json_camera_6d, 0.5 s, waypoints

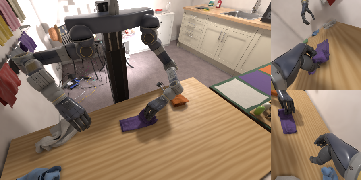R -244 144 583, 3 74 67, 86 32 -39, 50, tips 15 14 124, 21 79 125, 4 80 125, -13 80 122, -28 82 109. L 78 155 774, -33 84 43, 76 -3 65, 15, tips 15 -30 124, 21 -61 125, 4 -61 125, -13 -57 122, -28 -90 109. Base. Camera 1449, -3 -74 -67
{"right": {"position": [-0.244, 0.144, 0.583], "rotation": [0.502, -0.592, 0.630, 0.864, 0.318, -0.390], "gripper": 0.050, "thumb": [0.015, 0.014, 0.124], "index": [0.021, 0.079, 0.125], "middle": [0.004, 0.080, 0.125], "ring": [-0.013, 0.080, 0.122], "little": [-0.028, 0.082, 0.109]}, "left": {"position": [0.078, 0.155, 0.774], "rotation": [-0.558, -0.543, 0.628, 0.759, -0.029, 0.650], "gripper": 0.015, "thumb": [0.015, -0.030, 0.124], "index": [0.021, -0.061, 0.125], "middle": [0.004, -0.061, 0.125], "ring": [-0.013, -0.057, 0.122], "little": [-0.028, -0.090, 0.109]}, "base": [0.000, 0.000, 0.000]}

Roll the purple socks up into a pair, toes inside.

{"right": {"position": [-0.244, 0.144, 0.583], "rotation": [0.502, -0.592, 0.630, 0.864, 0.319, -0.390], "gripper": 0.051, "thumb": [0.015, 0.014, 0.124], "index": [0.021, 0.079, 0.125], "middle": [0.004, 0.080, 0.125], "ring": [-0.013, 0.080, 0.122], "little": [-0.028, 0.082, 0.109]}, "left": {"position": [0.076, 0.143, 0.763], "rotation": [-0.519, -0.557, 0.648, 0.839, -0.186, 0.512], "gripper": 0.001, "thumb": [0.016, -0.040, 0.122], "index": [0.021, -0.056, 0.123], "middle": [0.004, -0.059, 0.124], "ring": [-0.013, -0.056, 0.122], "little": [-0.028, -0.091, 0.109]}, "base": [0.000, 0.000, 0.000]}
